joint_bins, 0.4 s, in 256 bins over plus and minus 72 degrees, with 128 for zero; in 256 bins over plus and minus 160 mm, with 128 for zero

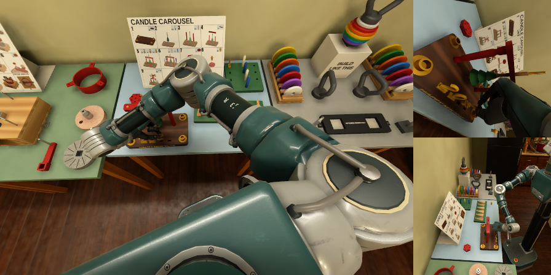R joints 73 -5 -111 80 53 -115 105, 448 42 910, -24 -54 -81, 90 -44 3, 0, tips 15 36 124, 16 55 126, 7 44 72, -10 41 64, -21 40 58. Torso joints 801. Base. Camera 109 -25 1500, 38 -17 -91, -40 -92 0

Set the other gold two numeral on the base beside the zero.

128 119 121 115 131 129 120 0 128 128 128 128 128 128 128 128 128 128 128 128 128 128 128 129 128 128 128
